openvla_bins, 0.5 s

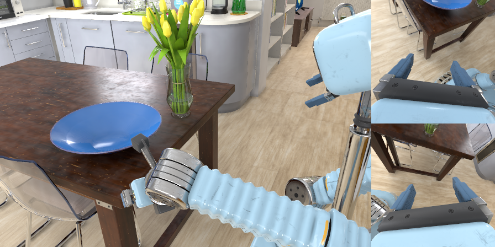R 447 -110 1105, -61 32 73, 26 -78 57, 94. L -78 149 667, -28 30 91, 91 -23 35, 94. Camera 625, -5 -88 -47

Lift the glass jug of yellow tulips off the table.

46 123 154 127 118 181 255 128 128 128 128 128 128 255
